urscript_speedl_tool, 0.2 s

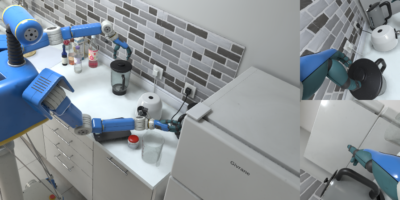R 295 1112 1303, 86 -26 43, 45 0 -89, 0, tips 64 96 80, 23 81 105, 5 84 111. L -63 1014 1761, -1 100 0, -99 -1 -10, 63, tips 15 -7 124, 21 -86 126, 4 -86 126. Base. Camera 1292, 7 60 79, 99 -12 0

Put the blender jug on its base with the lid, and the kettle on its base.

speedl(in_tool([0.003, -0.001, 0.001, 0.00, 0.00, 0.00]), a=5) # right
rq_move(255) # right
set_thumb([0.000, 0.000, 0.000]) # right
set_index([0.000, 0.000, 0.000]) # right
set_middle([0.000, 0.000, 0.000]) # right
speedl(in_tool([-0.001, 0.004, 0.000, 0.00, 0.00, 0.00]), a=5) # left
rq_move(88) # left
set_thumb([0.000, 0.000, 0.000]) # left
set_index([0.000, 0.000, 0.000]) # left
set_middle([0.000, 0.000, 0.000]) # left
set_base([0.000, 0.000, 0.00])
